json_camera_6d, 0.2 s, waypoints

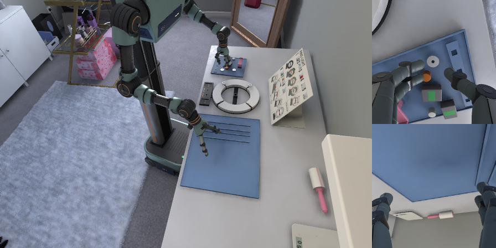R 133 92 1189, 56 70 45, 46 -71 54, 126, tips 0 -75 146, 12 74 147, -12 74 147. L 264 -438 1693, 8 63 77, -76 -46 46, 30, tips 0 24 145, 12 -23 146, -12 -23 146. Base. Camera 1121, -8 -63 -77
{"right": {"position": [0.133, 0.092, 1.189], "rotation": [-0.695, 0.093, 0.713, 0.456, -0.709, 0.538], "gripper": 0.126, "thumb": [0.000, -0.075, 0.146], "index": [0.012, 0.074, 0.147], "middle": [-0.012, 0.074, 0.147]}, "left": {"position": [0.264, -0.438, 1.693], "rotation": [-0.642, 0.623, -0.446, -0.762, -0.458, 0.457], "gripper": 0.030, "thumb": [0.000, 0.024, 0.145], "index": [0.012, -0.023, 0.146], "middle": [-0.012, -0.023, 0.146]}, "base": [0.000, 0.000, 0.000]}

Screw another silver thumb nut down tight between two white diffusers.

{"right": {"position": [0.133, 0.092, 1.189], "rotation": [-0.694, 0.088, 0.715, 0.458, -0.713, 0.532], "gripper": 0.126, "thumb": [0.000, -0.075, 0.146], "index": [0.012, 0.074, 0.147], "middle": [-0.012, 0.074, 0.147]}, "left": {"position": [0.266, -0.426, 1.706], "rotation": [-0.646, 0.622, -0.444, -0.759, -0.460, 0.460], "gripper": 0.032, "thumb": [0.000, 0.025, 0.145], "index": [0.012, -0.025, 0.146], "middle": [-0.012, -0.024, 0.146]}, "base": [0.000, 0.000, 0.001]}
